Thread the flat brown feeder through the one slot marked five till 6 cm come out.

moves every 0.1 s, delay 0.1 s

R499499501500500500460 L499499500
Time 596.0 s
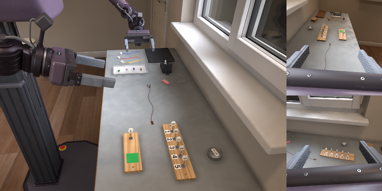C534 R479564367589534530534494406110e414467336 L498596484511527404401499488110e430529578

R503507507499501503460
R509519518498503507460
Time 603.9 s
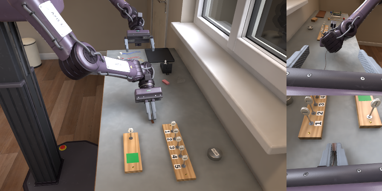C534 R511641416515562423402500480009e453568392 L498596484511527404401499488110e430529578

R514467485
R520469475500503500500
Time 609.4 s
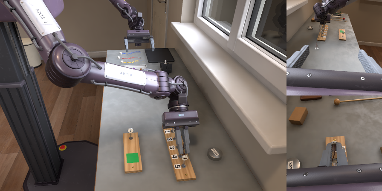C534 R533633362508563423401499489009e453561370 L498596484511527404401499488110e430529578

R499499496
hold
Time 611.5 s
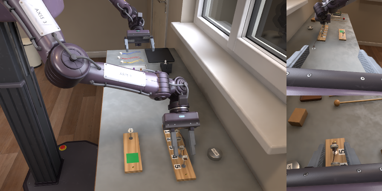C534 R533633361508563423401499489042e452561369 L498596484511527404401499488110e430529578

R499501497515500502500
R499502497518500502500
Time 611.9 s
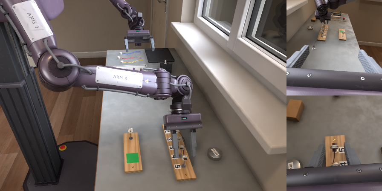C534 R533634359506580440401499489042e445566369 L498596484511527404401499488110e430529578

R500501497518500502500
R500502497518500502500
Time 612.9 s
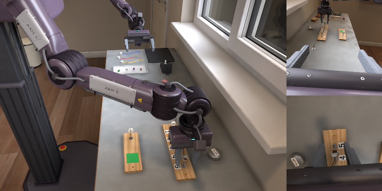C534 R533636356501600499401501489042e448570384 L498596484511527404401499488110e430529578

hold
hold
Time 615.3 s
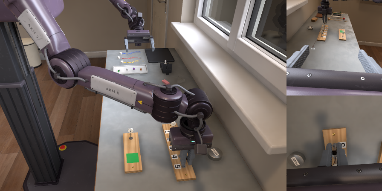C534 R534636356500600500401500489009e449569384 L498596484511527404401499488110e430529578

R500497491
R501496488499500500500
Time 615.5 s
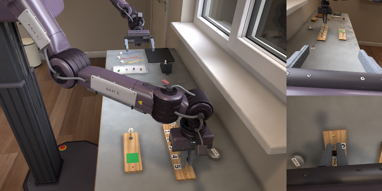C534 R534636355500600500401500489009e449569383 L498596484511527404401499488110e430529578

R501497483496500499500
R501498480493500499500
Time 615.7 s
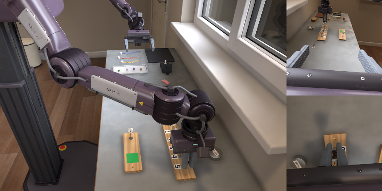C534 R534635351501600498401500489009e450568381 L498596484511527404401499488110e430529578

R501499477493500499500
R502501477494500499500
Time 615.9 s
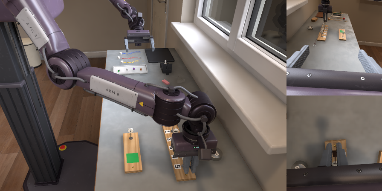C534 R535635346501600492401500489009e450567378 L498596484511527404401499488110e430529578

R502502480495500499500
R501501484496500499500
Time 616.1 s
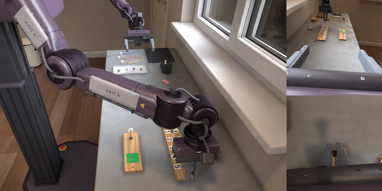C534 R535636341501599488401500489009e450566375 L498596484511527404401499488110e430529578

R500499491
R499499497
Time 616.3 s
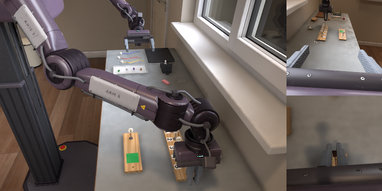C534 R535636339502599487401500489009e450565374 L498596484511527404401499488110e430529578

hold
hold
hold
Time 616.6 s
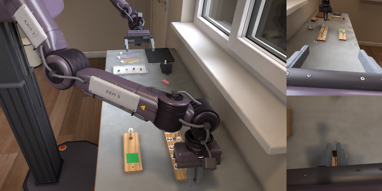C534 R535636339502599487401500489009e450565374 L498596484511527404401499488110e430529578

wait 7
R499499500499500500536
hold
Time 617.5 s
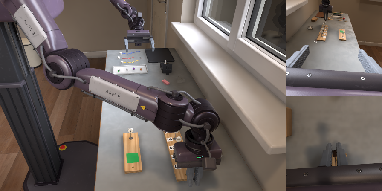C534 R535636339502599487401500489009e450565374 L498596484511527404401499488110e430529578

R498499500500500500500
hold
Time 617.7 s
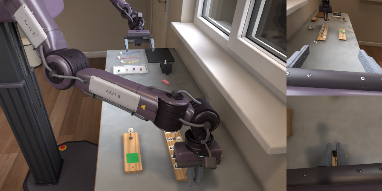C534 R536636339502599486401500489010e450565374 L498596484511527404401499488110e430529578

hold
hold
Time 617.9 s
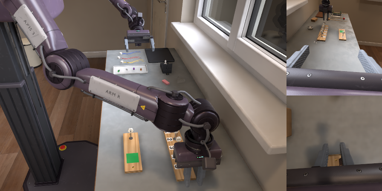C534 R535636339502599486401500489039e450565374 L498596484511527404401499488110e430529578

hold
R499493500496500499500
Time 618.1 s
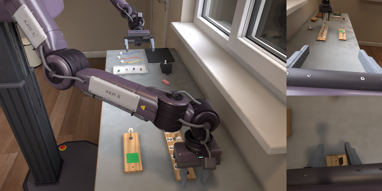C534 R535636339502599486401500489045e450565374 L498596484511527404401499488110e430529578

R499483499491500499500
R498477499487500498500
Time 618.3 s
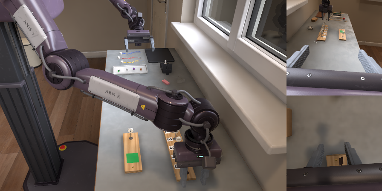C534 R535634339502598482401500489045e448566373 L498596484511527404401499488110e430529578

R498474501484500498500
R497475504483500498500
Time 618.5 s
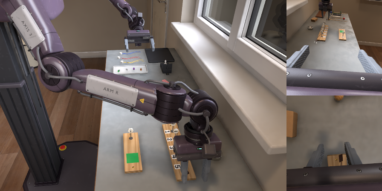C534 R535629338504596471401501489045e444567371 L498596484511527404401499488110e430529578

R496476507483500498500
R494479511483500498500
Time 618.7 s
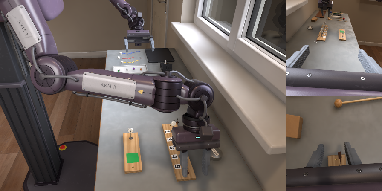C534 R535623340505591459401500489045e441567368 L498596484511527404401499488110e430529578

R494481513483500498500
R494485514484500498500
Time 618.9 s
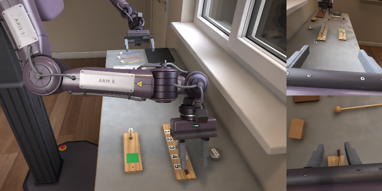C534 R534619343506585447401500488045e440565364 L498596484511527404401499488110e430529578

R494488514487500498500
R495492510492500499500
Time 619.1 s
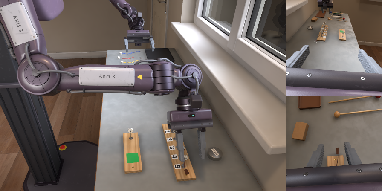C534 R533616346508578438401500488045e440563360 L498596484511527404401499488110e430529578

hold
R499499500499500500500
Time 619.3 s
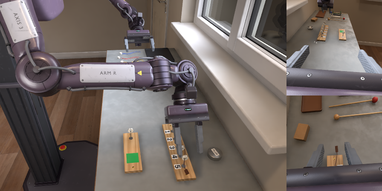C534 R532615348508575434401500488045e441562360 L498596484511527404401499488110e430529578

hold
hold
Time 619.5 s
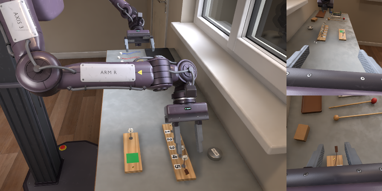C534 R532615347508574433401500488045e441562360 L498596484511527404401499488110e430529578

hold
hold
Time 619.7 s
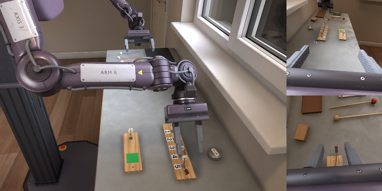C534 R532615347508574433401500488045e441562360 L498596484511527404401499488110e430529578

hold
hold
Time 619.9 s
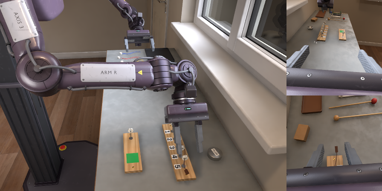C534 R532615347508574433401500488045e441562360 L498596484511527404401499488110e430529578

hold
hold
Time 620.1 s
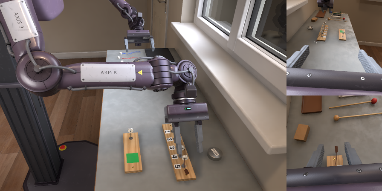C534 R532615347508574433401500488045e441562360 L498596484511527404401499488110e430529578

hold
hold
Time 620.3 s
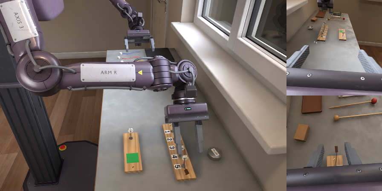C534 R532615347508574433401500488045e441562360 L498596484511527404401499488110e430529578

done
